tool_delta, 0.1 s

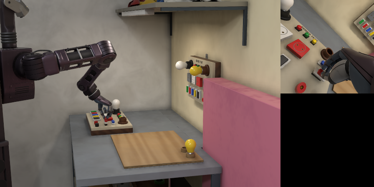R -184 483 1972, 0 100 0, 98 0 22, 3, tips 13 33 103, 20 48 105, 5 48 104, -8 34 55, -18 33 50. Base. Camera 564, 0 18 98, 100 2 0

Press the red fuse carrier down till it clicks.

R500499506500500500497t502514493i499491496m499491495r500500499l500500499
